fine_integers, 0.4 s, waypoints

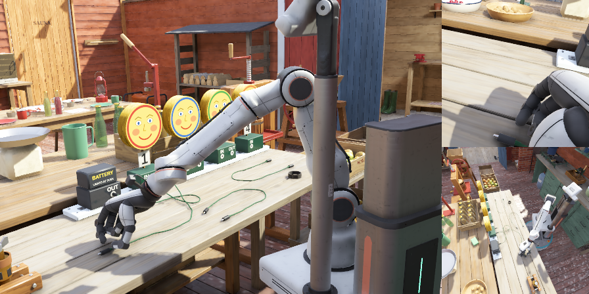R 347 589 17, -15 44 -88, 95 31 -1, 20, tips 24 37 155, 24 96 156, 9 62 105, -14 57 94, -31 55 85. Base. Camera -825 866 609, 84 -47 -26, -50 -87 -3
34734,58918,1733,-16024,-21924,-3841,2037,2365,3736,15462,2403,9609,15638,861,6197,10544,-1405,5676,9372,-3064,5528,8475,0,0,0

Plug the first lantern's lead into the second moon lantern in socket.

34824,59542,839,-16026,-21924,-3843,1309,2465,4236,15462,2503,9109,15638,856,6211,10571,-1410,5670,9361,-3043,5568,8456,19,3,1
